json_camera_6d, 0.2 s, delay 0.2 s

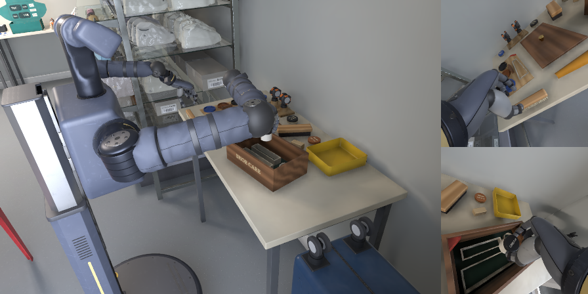R 165 -62 1149, 9 84 53, 97 4 -22, 22, tips 15 22 124, 15 72 126, 6 45 63, -10 42 56, -22 42 51. L -151 -212 1537, 15 82 56, -93 31 -21, 21, tips 15 -21 124, 15 -72 125, 6 -43 74, -10 -40 66, -21 -39 60. Base. Camera 727, -6 -84 -53
{"right": {"position": [0.165, -0.062, 1.149], "rotation": [0.205, -0.536, 0.819, 0.975, 0.037, -0.220], "gripper": 0.022, "thumb": [0.015, 0.022, 0.124], "index": [0.015, 0.072, 0.126], "middle": [0.006, 0.045, 0.063], "ring": [-0.010, 0.042, 0.056], "little": [-0.022, 0.042, 0.051]}, "left": {"position": [-0.151, -0.212, 1.537], "rotation": [0.343, 0.487, -0.803, -0.928, 0.309, -0.209], "gripper": 0.021, "thumb": [0.015, -0.021, 0.124], "index": [0.015, -0.072, 0.125], "middle": [0.006, -0.043, 0.074], "ring": [-0.010, -0.040, 0.066], "little": [-0.021, -0.039, 0.060]}, "base": [0.000, 0.000, 0.000]}

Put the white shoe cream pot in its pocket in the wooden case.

{"right": {"position": [0.229, -0.032, 1.112], "rotation": [0.399, -0.511, 0.761, 0.912, 0.138, -0.386], "gripper": 0.006, "thumb": [0.017, 0.041, 0.119], "index": [0.018, 0.052, 0.120], "middle": [0.006, 0.045, 0.063], "ring": [-0.011, 0.042, 0.057], "little": [-0.022, 0.042, 0.051]}, "left": {"position": [-0.151, -0.212, 1.537], "rotation": [0.343, 0.487, -0.803, -0.928, 0.308, -0.209], "gripper": 0.021, "thumb": [0.015, -0.021, 0.124], "index": [0.015, -0.073, 0.125], "middle": [0.006, -0.043, 0.074], "ring": [-0.010, -0.040, 0.067], "little": [-0.021, -0.039, 0.060]}, "base": [0.000, 0.000, 0.000]}
